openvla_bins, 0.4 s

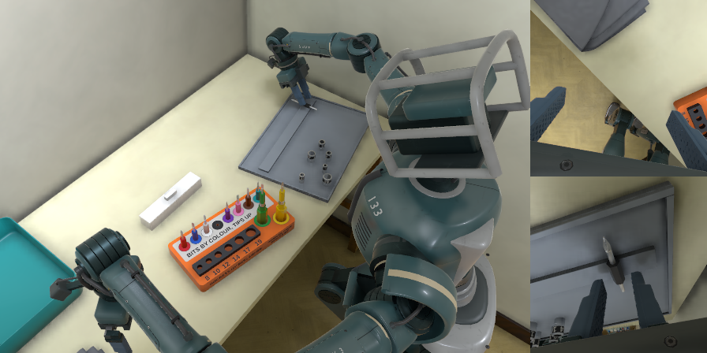R 128 -255 1565, 42 77 48, 52 -64 56, 29. L -235 249 853, 0 66 76, 4 -75 66, 110. Base. Camera 1060, 1 -66 -76

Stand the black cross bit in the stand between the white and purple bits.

128 135 136 128 128 128 66 128 128 128 128 128 128 255 128 128 128
